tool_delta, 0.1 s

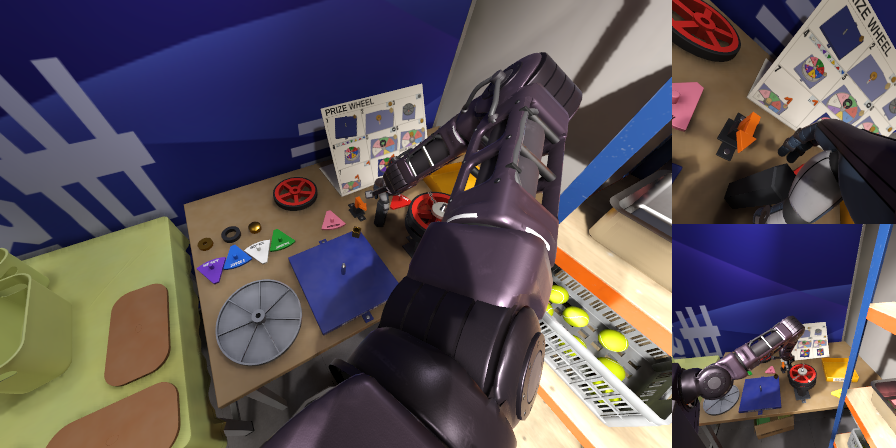R 139 539 536, 10 99 -2, -18 3 98, 56, tips 13 5 105, 20 73 106, 6 74 105, -9 34 52, -19 33 47. Base. Head -48 50. Camera 638, 0 77 64, 100 0 0

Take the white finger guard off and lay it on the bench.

R500500497500500500499t500500500i500500500m500500500r500500501l501500501 B500500500
